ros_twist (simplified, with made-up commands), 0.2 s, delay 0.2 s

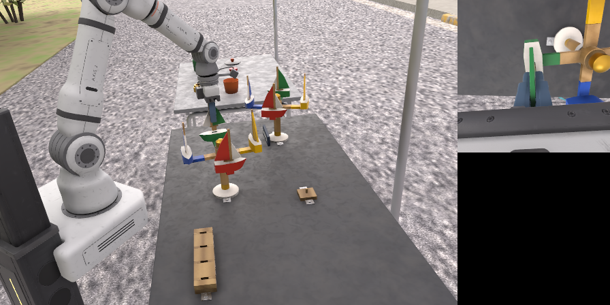R 520 -104 229, -2 -2 -100, -70 -72 3, 5. Base. Camera -477 -873 737, 72 52 -46, 55 -83 -9

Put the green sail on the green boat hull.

twist: {linear: {x: 0.000, y: 0.002, z: -0.025}, angular: {x: 0.00, y: 0.00, z: 0.00}}
gripper: {position: 0.000}
cmd_vel: {linear: {x: 0.000, y: 0.000}, angular: {z: 0.00}}
